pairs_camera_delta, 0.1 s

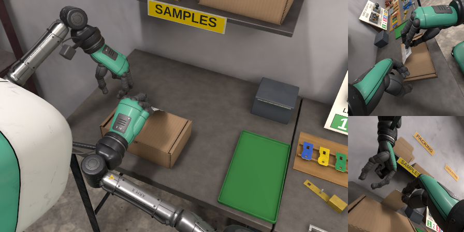R -83 -25 794, 36 -21 91, 24 -92 -30, 0, tips 14 41 123, 22 51 125, 6 52 125, -10 43 56, -22 42 51. L -171 -68 860, -18 68 71, -98 -20 -6, 25, tips 15 -27 124, 23 -67 125, 6 -67 125, -10 -40 66, -22 -39 59. Base. Camera 1549, 3 -70 -71

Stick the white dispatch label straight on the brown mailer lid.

R: position x=-6 y=+22 z=+6 rotation rx=+0.0 ry=-0.1 rz=+0.0 grip=+1 thumb thumb_x=+3 thumb_y=+16 thumb_z=-7 index index_x=-2 index_y=-11 index_z=-5 middle middle_x=-1 middle_y=-8 middle_z=-4 ring ring_x=+0 ring_y=-1 ring_z=+0 little little_x=+1 little_y=+0 little_z=+0 | L: position x=+0 y=+0 z=+0 grip=-1 thumb thumb_x=+0 thumb_y=+0 thumb_z=+0 index index_x=+0 index_y=+0 index_z=+0 middle middle_x=-1 middle_y=+0 middle_z=+0 ring ring_x=+0 ring_y=+0 ring_z=+0 little little_x=+0 little_y=+0 little_z=+0 | base forward=+0 left=+0 turn_left=+0.0
